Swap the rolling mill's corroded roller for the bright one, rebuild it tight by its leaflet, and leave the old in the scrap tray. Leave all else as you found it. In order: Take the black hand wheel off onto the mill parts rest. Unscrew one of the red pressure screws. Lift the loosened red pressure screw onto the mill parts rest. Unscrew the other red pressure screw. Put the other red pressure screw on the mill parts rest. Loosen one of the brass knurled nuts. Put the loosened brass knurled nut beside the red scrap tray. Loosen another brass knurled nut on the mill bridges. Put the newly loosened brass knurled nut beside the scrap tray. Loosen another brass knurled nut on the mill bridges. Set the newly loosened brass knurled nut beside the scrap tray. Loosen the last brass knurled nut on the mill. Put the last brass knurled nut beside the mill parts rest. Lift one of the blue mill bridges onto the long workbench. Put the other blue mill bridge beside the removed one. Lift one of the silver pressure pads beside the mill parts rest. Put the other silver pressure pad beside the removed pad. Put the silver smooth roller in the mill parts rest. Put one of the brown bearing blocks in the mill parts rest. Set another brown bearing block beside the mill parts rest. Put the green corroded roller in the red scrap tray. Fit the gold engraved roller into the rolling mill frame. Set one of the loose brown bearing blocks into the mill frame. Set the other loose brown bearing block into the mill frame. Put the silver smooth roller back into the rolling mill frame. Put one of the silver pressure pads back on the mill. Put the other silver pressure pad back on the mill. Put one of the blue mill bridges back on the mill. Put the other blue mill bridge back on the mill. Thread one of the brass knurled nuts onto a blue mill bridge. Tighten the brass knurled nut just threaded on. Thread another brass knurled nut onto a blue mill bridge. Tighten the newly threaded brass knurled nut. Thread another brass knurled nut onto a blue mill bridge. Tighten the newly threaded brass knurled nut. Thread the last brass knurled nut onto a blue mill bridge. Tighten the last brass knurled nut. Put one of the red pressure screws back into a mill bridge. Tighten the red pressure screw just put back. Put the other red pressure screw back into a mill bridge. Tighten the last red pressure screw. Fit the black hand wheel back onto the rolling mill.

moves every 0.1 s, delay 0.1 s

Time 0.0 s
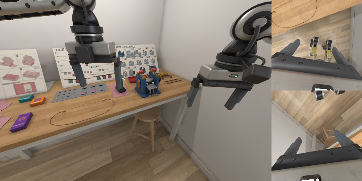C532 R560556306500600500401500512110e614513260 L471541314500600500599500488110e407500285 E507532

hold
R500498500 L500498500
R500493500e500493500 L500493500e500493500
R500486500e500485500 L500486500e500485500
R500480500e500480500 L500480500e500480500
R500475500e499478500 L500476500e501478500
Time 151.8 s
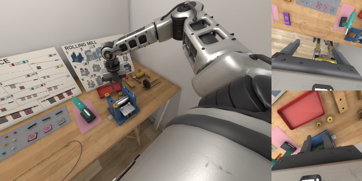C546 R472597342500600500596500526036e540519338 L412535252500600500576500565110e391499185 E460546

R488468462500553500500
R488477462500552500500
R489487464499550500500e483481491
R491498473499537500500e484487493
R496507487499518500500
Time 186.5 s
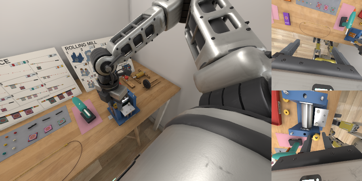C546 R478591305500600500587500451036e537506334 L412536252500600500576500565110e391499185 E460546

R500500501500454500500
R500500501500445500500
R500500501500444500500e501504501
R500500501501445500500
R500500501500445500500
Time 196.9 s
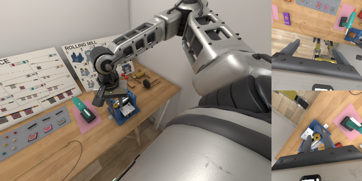C546 R478590305500600500400500502036e540515337 L412535252500600500576500565110e391499185 E460546

R500500500500555500500e500495499
R500500500500555500500
R499500500500555500500e500494499
R500500500500555500500
R500500500500556500500
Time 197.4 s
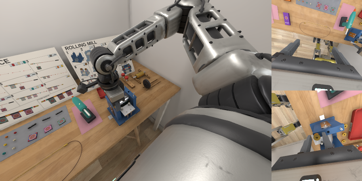C546 R478590305500600500452500588036e539513337 L412536252500600500576500565110e391499185 E460546

R500500500500556500500e499494498
R500500500500555500500
R500499500500555500500
R500500500500556500500e499493498
R500500500500556500500
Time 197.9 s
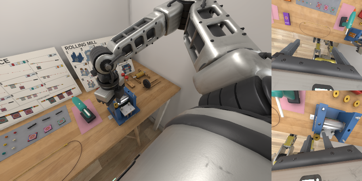C546 R478590305500600500551500586036e539510336 L412535252500600500576500565110e391499185 E460546

R500500500500555500500
R500500500500555500500e498493497
R500500500500555500500
R500500500500556500500
R500500500500552500500
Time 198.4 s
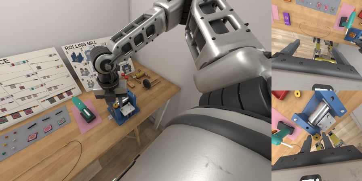C546 R478590305500600500600500499036e538507334 L412535252500600500576500565110e391499185 E460546

R500500500500532500500
R500500500500511500500
hold
hold
hold
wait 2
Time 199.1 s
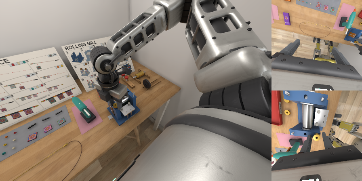C546 R478590305500600500587500451036e537505334 L412535252500600500576500565110e391499185 E460546

hold
R500501500500477500464e499500500
R500501500500454500500
R500500500500445500500
R500500500500445500500
R500500500500445500500e501505502
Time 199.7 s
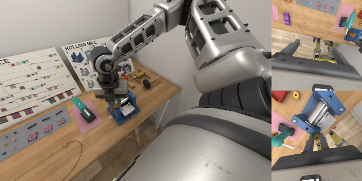C546 R478590305500600500599500514022e538507335 L412535252500600500576500565110e391499185 E460546

R500500500500444500500
R501500500500444500500
R501500500500445500500e501504501
R501500500501445500500
R501500500501444500500
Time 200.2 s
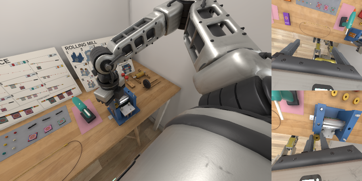C546 R478590305500600500538500592022e539510336 L412536252500600500576500565110e391499185 E460546

R501500500500444500500
R501500500500445499500e500503501
R501500500500445499500
R501500500500444500500
R501500501500444500500e501504501
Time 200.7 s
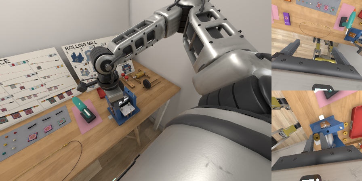C546 R478590305500600500439500580021e539513337 L412536252500600500576500565110e391499185 E460546

R501500501500445500500
R500500501501445500500
R500500500501444500500e499502500
R500500500500444500500
R500500500500445500500
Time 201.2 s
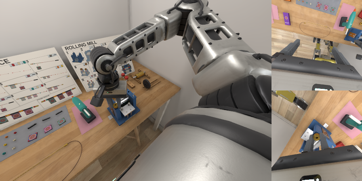C546 R478590305500600500401500487021e540515337 L412536252500600500576500565110e391499185 E460546

R500500500500445500500e500503501
R500500500500444500500
R500500500500444500500
R500500500500445500500e500502500
R500500500500445500500
